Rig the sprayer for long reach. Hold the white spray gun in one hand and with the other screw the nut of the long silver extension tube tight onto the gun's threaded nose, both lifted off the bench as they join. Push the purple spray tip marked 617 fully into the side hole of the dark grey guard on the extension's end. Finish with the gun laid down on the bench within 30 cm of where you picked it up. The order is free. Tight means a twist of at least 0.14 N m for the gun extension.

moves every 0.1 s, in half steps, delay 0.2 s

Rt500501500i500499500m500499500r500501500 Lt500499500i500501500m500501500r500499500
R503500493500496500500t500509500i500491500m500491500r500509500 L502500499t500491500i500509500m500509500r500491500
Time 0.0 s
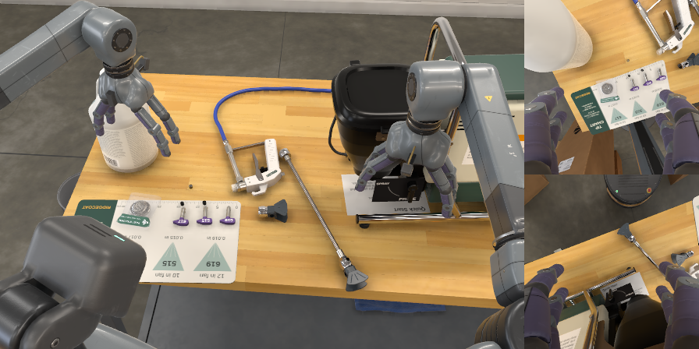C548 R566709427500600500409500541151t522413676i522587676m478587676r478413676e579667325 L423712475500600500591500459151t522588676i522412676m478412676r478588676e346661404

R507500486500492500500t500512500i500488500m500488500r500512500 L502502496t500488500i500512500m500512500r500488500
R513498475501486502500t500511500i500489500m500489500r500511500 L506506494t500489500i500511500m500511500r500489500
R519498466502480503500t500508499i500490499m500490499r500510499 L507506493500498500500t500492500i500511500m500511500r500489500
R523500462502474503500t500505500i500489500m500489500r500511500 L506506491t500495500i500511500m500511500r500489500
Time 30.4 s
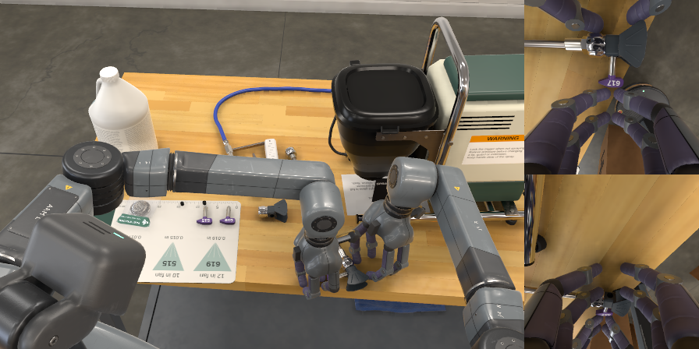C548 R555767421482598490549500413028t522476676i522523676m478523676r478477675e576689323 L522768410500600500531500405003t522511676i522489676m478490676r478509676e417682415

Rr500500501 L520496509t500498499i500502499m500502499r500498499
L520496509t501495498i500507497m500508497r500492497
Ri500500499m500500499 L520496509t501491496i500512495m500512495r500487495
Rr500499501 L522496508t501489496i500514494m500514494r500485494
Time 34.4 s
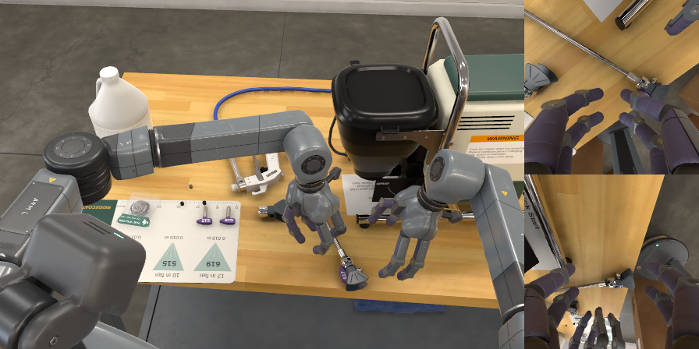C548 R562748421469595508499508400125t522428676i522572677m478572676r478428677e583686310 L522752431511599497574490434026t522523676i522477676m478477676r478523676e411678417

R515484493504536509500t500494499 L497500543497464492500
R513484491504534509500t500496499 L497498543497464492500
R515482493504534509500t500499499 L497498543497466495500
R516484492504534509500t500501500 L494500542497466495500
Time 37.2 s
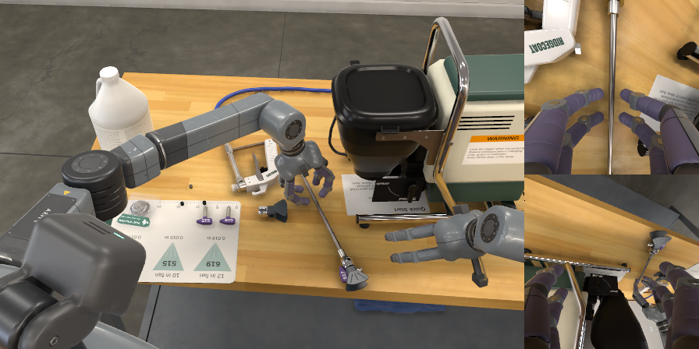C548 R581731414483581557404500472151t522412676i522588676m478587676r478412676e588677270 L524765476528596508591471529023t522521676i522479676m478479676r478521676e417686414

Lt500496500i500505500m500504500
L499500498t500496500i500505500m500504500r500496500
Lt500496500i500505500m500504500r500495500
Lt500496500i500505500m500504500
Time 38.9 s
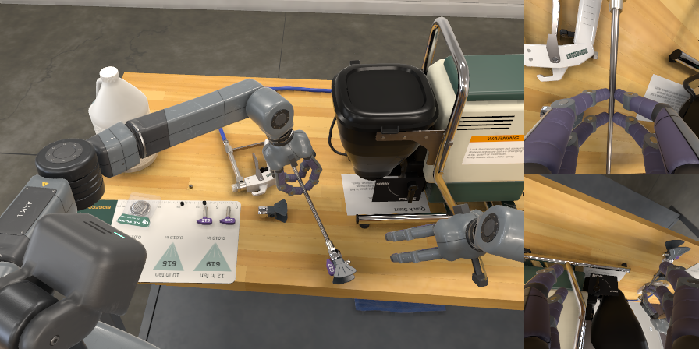C548 R581731414483581557404500472151t522412676i522588676m478587676r478412676e588677270 L515753475528596509592471528003t522511675i522489675m478488675r478510675e406682417

L436448482498532501500
L438458481497534502500
L440464481497534502500
L443470482499534503500
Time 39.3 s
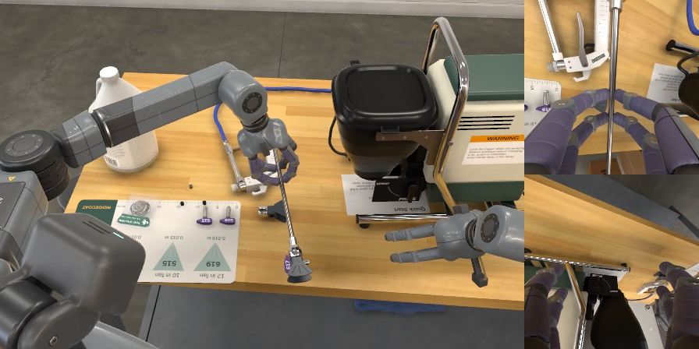C548 R581731414483581557404500472151t522412676i522588676m478587676r478412676e588677270 L502741471528596505595471509003t522511675i522489675m478488675r478510675e391677418

L445474481499534503500
L445476481498534504500
R497498499 L446478483498534504500
R482498497 L449480483498534501500
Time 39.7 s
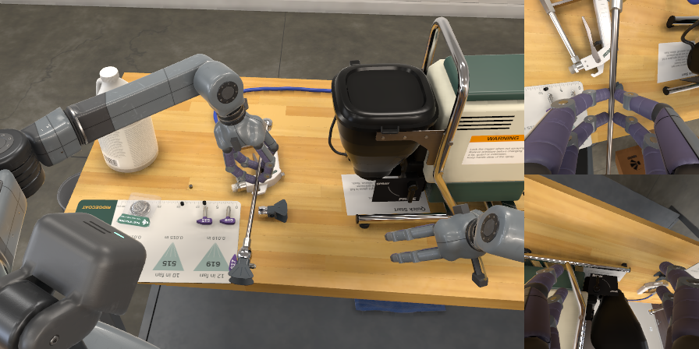C548 R581731414483581557404500472151t522412676i522588676m478587676r478412676e588677270 L489735467527596499595473484003t522511675i522489675m478488675r478510675e379676417

R462496496 L449484483498534501500
R436492493 L448484481498532504500
R416488492 L449484483498532504500
R405488492 L451482484499534503500
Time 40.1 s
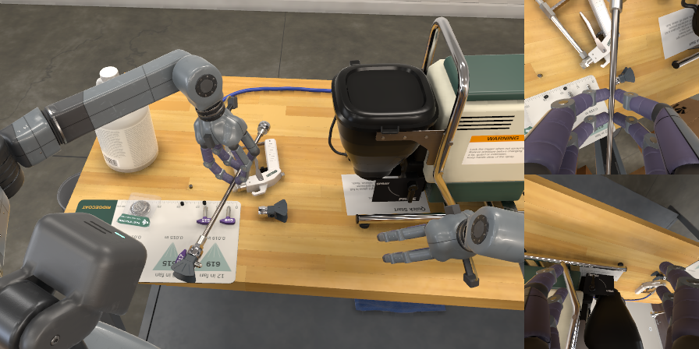C548 R575731413483581557404500472151t522412676i522588676m478587676r478412676e588676270 L478732463525597493588475460003t522511675i522489675m478488675r478510675e370675415

R400488496 L450484482499534503500
R398488504e504498528 L451484484499532503500
R399490513e505506544 L451484484500532504500m500542472e476486489
R401490528500500500500e502518563 L451484484499532506500
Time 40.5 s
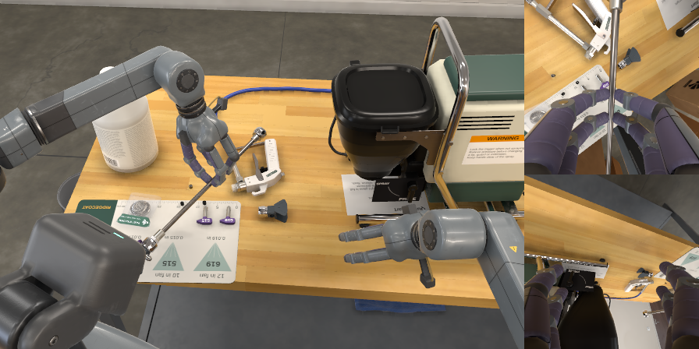C548 R554728412484581557404500472151t522412676i522588676m478587676r478412676e588676270 L466728459521597489576477439003t522511675i522489675m478488675r478510675e363674413

R405494537e499522577 L450482482498532504500
R411494550e495522589 L449484483499534503500
R418496560 L449484483499534503500
R428496570 L448484481500532504500
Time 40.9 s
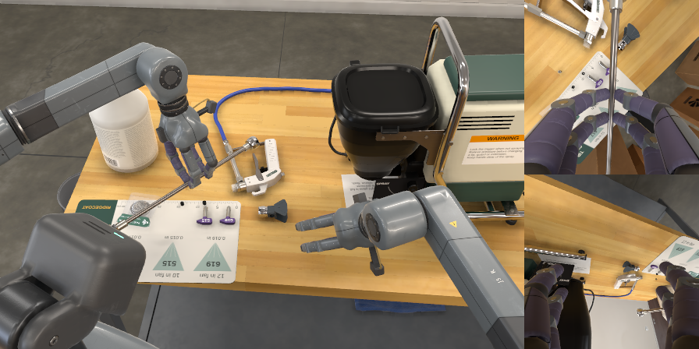C548 R533726419484581557404500473151t522412676i522588676m478587676r478412676e588679283 L455725455516598485558479422003t522511675i522489675m478488675r478510675e356672410

R437496579 L448482481500532504500
R445498585 L447480480500532504500
R452500588 L444480479499532506500
R457502592 L440480477499534506500
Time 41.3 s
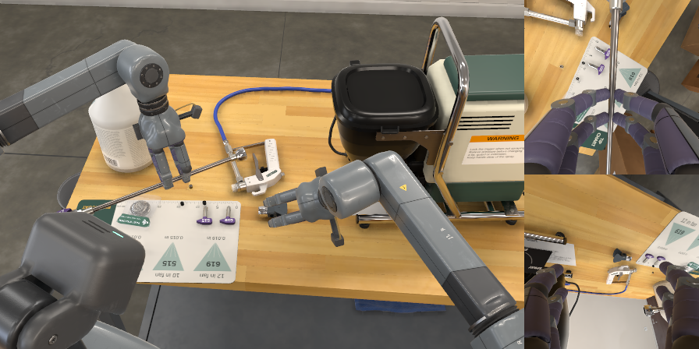C548 R517726435483581556404500472151t522412676i522588676m478587676r478412676e584684306 L444722451510598483537481409003t522511675i522489675m478488675r478510675e349670406

R460502593e455498589 L437480476499534503500
R463500593 L435480477499530503500
R462500593 L437480476500526504500
R461500594 L449484480500520504500
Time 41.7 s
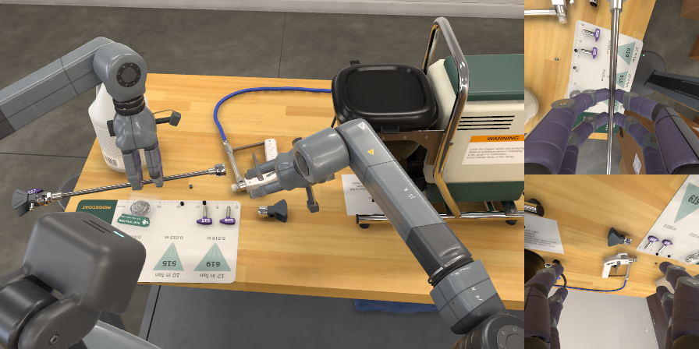C548 R508726456483581556404500472151t522412676i522588676m478587676r478412676e575686327 L430718446504598483513482402003t522511675i522489675m478488675r478510675e340669401

R464500595 L465488487498514504500
R464500595 L484492494
R464504595 L494496499499502503500
R465510594
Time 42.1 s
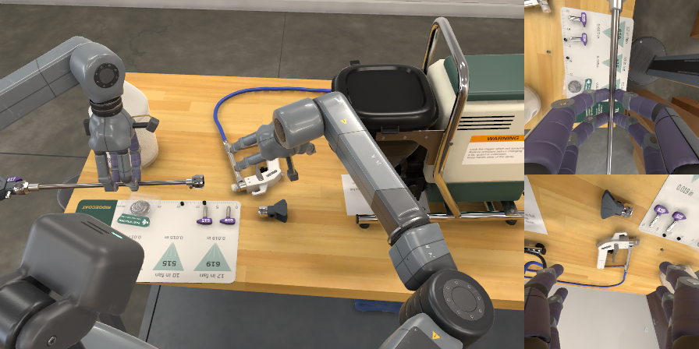C548 R498726477483581556404500472151t522412676i522588676m478587676r478412676e561685345 L420715442501598482500482402003t522511675i522489675m478488675r478510675e334668395

R466518591
R470542579
R477566560 L502496499499500503500
R489582535
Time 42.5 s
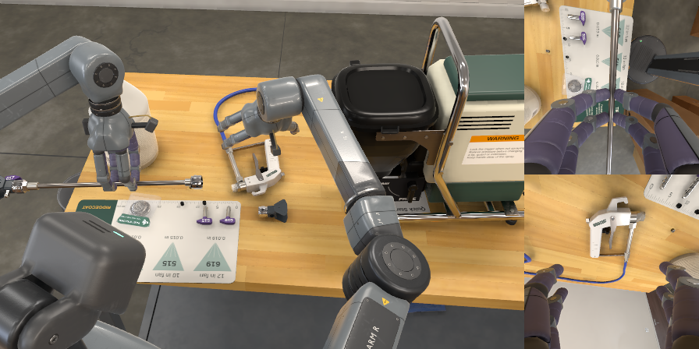C548 R490730498483581556404499472151t522412676i522588676m478587676r478412676e541683360 L419715442500598482499482402003t522511675i522489675m478488675r478510675e333668394

R501586516
R507572503
R506550498
R503524498
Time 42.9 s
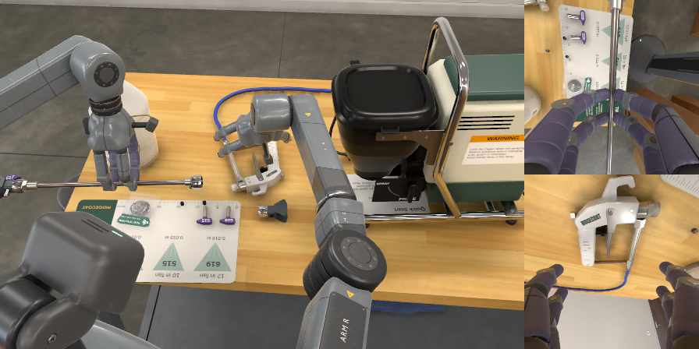C548 R487747505484581556404500472151t522412676i522588676m478587676r478412676e526687365 L419715442500598482499482402003t522511675i522489675m478488675r478510675e334668395

L499498498
hold
hold
hold
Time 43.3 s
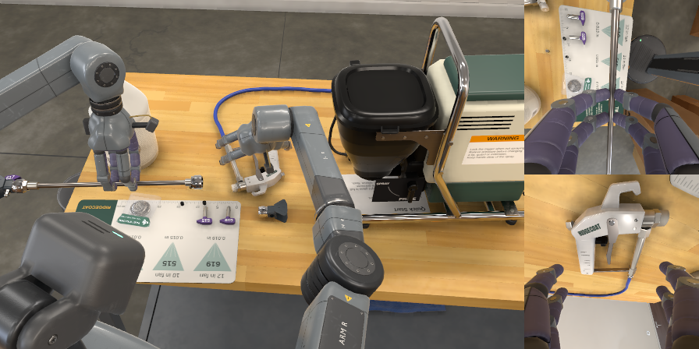C548 R487752504484581557404500472151t522412676i522588676m478587676r478412676e525690365 L420715442500598482499482402003t522511675i522489675m478488675r478510675e334668395

hold
R502498499
R502496499 L499496498
hold
Lt501471483i500542473m500543471
hold
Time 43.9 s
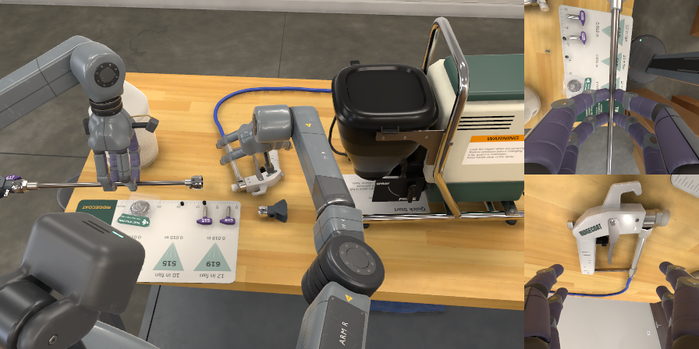C548 R488752504484581557404500472151t522412676i522588676m478587676r478412676e526690365 L419715442500598482499482402003t522511675i522489675m478488675r478510675e334668395

hold
R501518497t500503501i500497501m500496501r500504501
R501538497500498500500t500508503i500489504m500488504r500511504
R502546499t500503501i500496501m500495501r500504501
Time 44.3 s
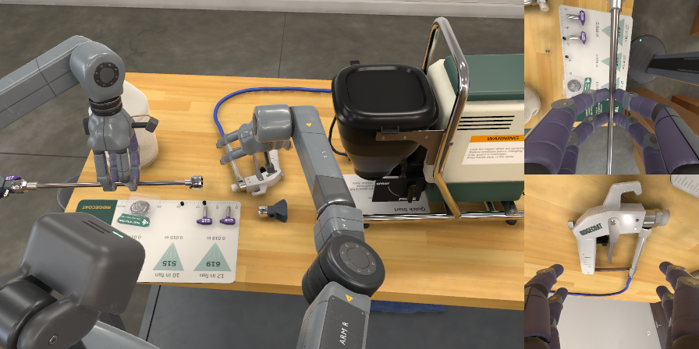C548 R488752504484581557404500472151t522412676i522588676m478587676r478412676e526690365 L419715442500598482499482402003t522511675i522489675m478488675r478510675e333668395

R500544500t500508502i500488503m500488503r500512503
R501536497t500503498i500498498m500498498r500502498
R499524498t500508498i500494498m500493498r500506498
R502512499t500507498i500496497m500495497r500504497
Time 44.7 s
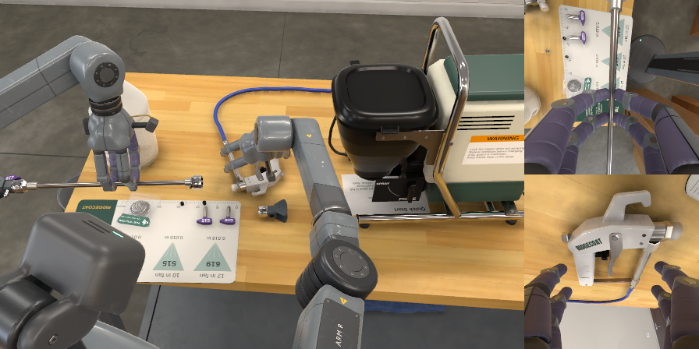C548 R488761504483581556404500472143t522418678i522580678m478579678r478420678e523693364 L419715442500598482499482402003t522511675i522489675m478488675r478510675e333668395

Rt500509500i500492499m500492499r500508499
Rt500508500i500490499m500489500r500510499
Rt500508500i500501500m500489500r500511500
Rt500495500m500495500r500510500
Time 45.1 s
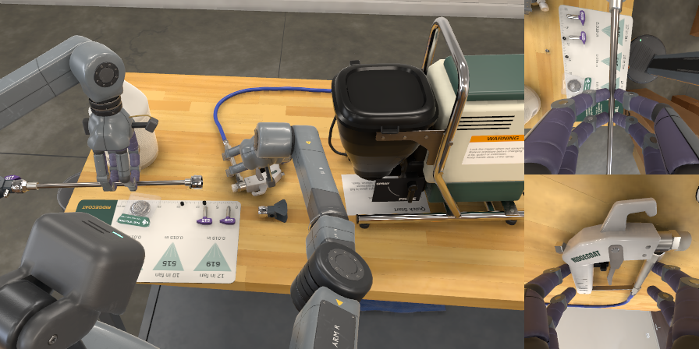C548 R488764504483581556404500472126t522428676i522573676m478570676r478428676e521694364 L419715442500598482499482402003t522511675i522489675m478488675r478510675e333668395

Rt500497500i500496501r500502500
R499498498t500512502i500473502m500481500r500521501
Rt500530500i500452498m500460495r500540496
Rt500538498i500440493m500449490r500555491
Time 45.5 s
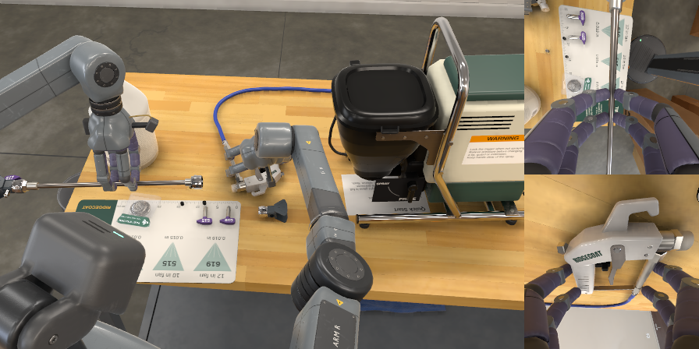C548 R488764504483581557404500472129t522427676i522575676m478562676r478436676e521694364 L419715442500598482499482402003t522511675i522489675m478488675r478510675e334668395

Ri500438493m500463491
Rt500528498i500440495m500485497r500548492
Rt500518500i500446499m500509505r500536496
Rt500510500i500456501m500522508r500525498
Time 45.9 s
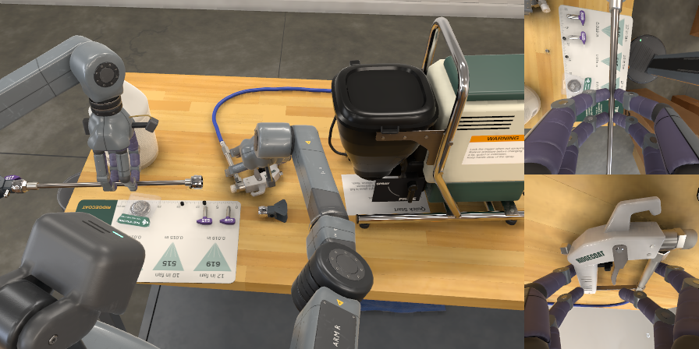C548 R488764504484581557404500472119t522439677i522577674m478516669r478442677e522694364 L419715442500598482499482402003t522511675i522489675m478488675r478510675e334668395

Rt500502501i500467503m500529507r500515500
Rt500498500i500474503m500527504r500508500 L502498499
Rt500497500i500478503m500521501r500505500
Rt500497500i500483503m500516500r500503500
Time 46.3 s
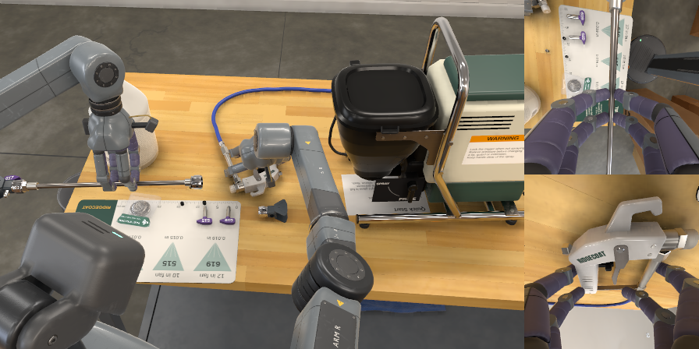C548 R488764504484580557404500472120t522439677i522578674m478530675r478442677e522694364 L419715442500598482499482402003t522511675i522489675m478488675r478510675e333668395

Rt500497500i500487502m500511500r500502500
Rt500501500i500482502m500504500r500506500
Rt500509501i500474502m500491500r500517500
Rt500522501i500459500m500473497r500535498
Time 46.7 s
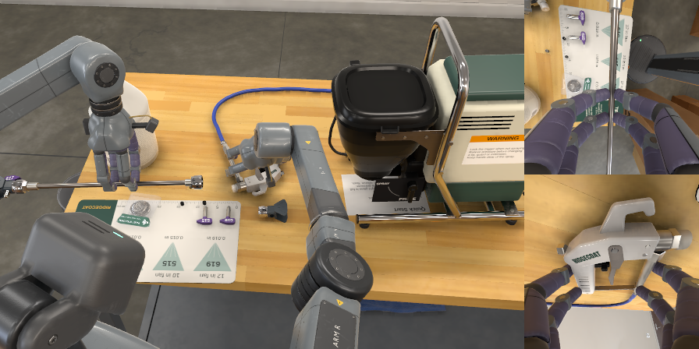C548 R488764504483581557404500472122t522432677i522573676m478553677r478437676e521694364 L420715442500598482499482402003t522511675i522489675m478488675r478510675e334668395

R501490497t500535498i500441494m500456490r500553491
R498480494m500465491
R499464491t501526499i500445497m500486497r500543494
R499452484t501514500i500452500m500512505r500529497
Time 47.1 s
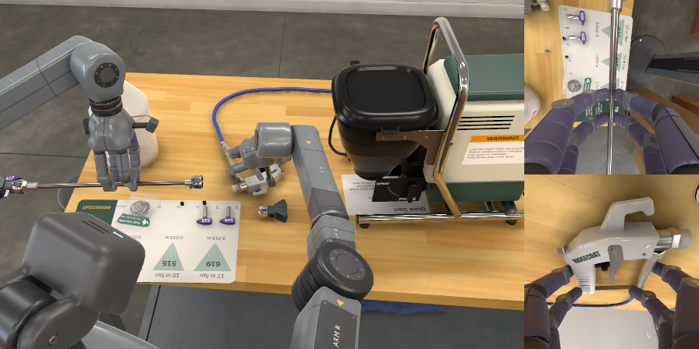C548 R488764504483581556404500472119t522436677i522574675m478531674r478439677e522694364 L420715442500598482499482402003t522511675i522489675m478488675r478510675e334668395

R501438468500502500500t501505500i500462502m500526507r500518499
R502432451500504500500t500499500i500471503m500530506r500510500
R505444435500510500500t500497500i500477503m500525503r500505500
R507466419498514501500t500496500i500483502m500519501r500501500
